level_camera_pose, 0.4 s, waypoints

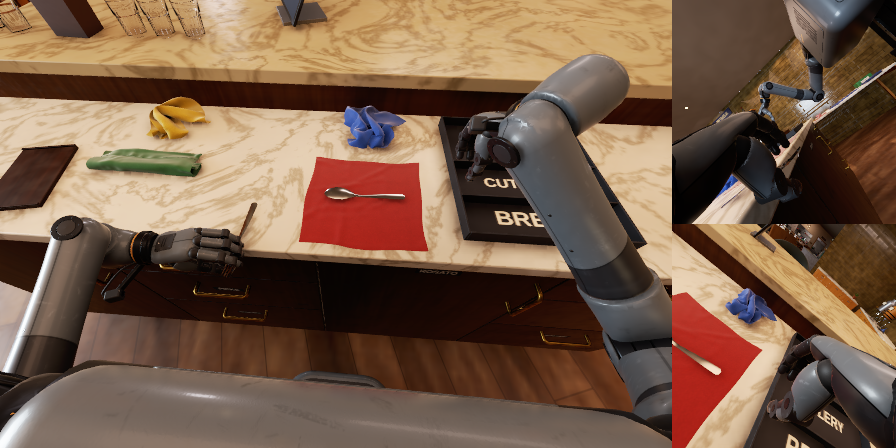R 259 368 393, 0 100 -1, 8 1 100, 41, tips 17 18 124, 26 75 124, 6 75 124, -15 75 121. L -222 503 242, 73 69 3, -69 73 -2, 48, tips 17 -15 124, 26 -79 125, 6 -79 125, -15 -79 121. Base. Head 5 56. Camera 510, 0 83 56, 100 0 0
R565592348500600499508501600041t500500500i500500500m500500500r500500500 L445626310573569503431573498048t500500500i500500500m500500500r500500500 B500500500 E500500

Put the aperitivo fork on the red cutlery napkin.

R565592348500600499508501600040 L444626310582558504442582497048
